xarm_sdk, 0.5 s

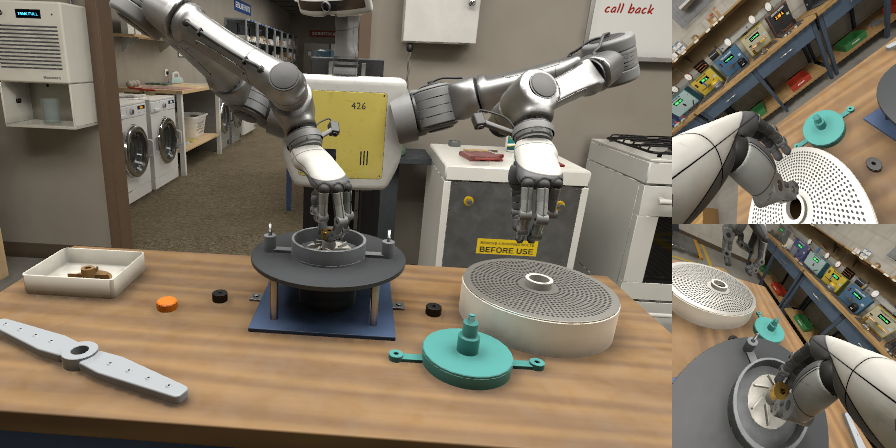R 552 6 963, 0 0 -100, 80 59 0, 22, tips 15 30 134, 26 67 136, 7 69 135, -11 43 71. L 581 325 993, 0 0 -100, -100 0 0, 39, tips 14 -23 134, 26 -78 135, 7 -78 135, -11 -43 71. Base. Camera 1382 57 1245, -95 -5 -31, -6 100 4
right.set_servo_cartesian([551.5, 5.8, 962.6, 180.0, -0.2, 126.4])
right.set_gripper_position(180)
right.move_thumb(15.1, 29.9, 134.5)
right.move_index(25.9, 67.5, 135.6)
right.move_middle(6.9, 68.7, 135.0)
right.move_ring(-10.8, 43.3, 71.3)
left.set_servo_cartesian([580.9, 324.8, 993.1, 179.8, 0.0, -89.8])
left.set_gripper_position(318)
left.move_thumb(14.1, -23.2, 134.0)
left.move_index(25.6, -78.3, 135.2)
left.move_middle(6.7, -78.2, 135.3)
left.move_ring(-10.7, -43.4, 71.3)
base.move(0.0, 0.0, 0.0)

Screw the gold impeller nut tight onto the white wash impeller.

right.set_servo_cartesian([551.5, 6.1, 962.0, 180.2, 0.3, 69.2])
right.set_gripper_position(39)
right.move_thumb(16.5, 51.5, 127.9)
right.move_index(23.9, 58.2, 132.2)
right.move_middle(5.9, 59.2, 130.7)
right.move_ring(-10.8, 43.3, 65.8)
left.set_servo_cartesian([580.6, 325.3, 993.3, 179.8, 0.0, -89.8])
left.set_gripper_position(319)
left.move_thumb(13.7, -23.6, 134.0)
left.move_middle(6.7, -78.1, 135.3)
left.move_ring(-10.3, -43.0, 71.3)
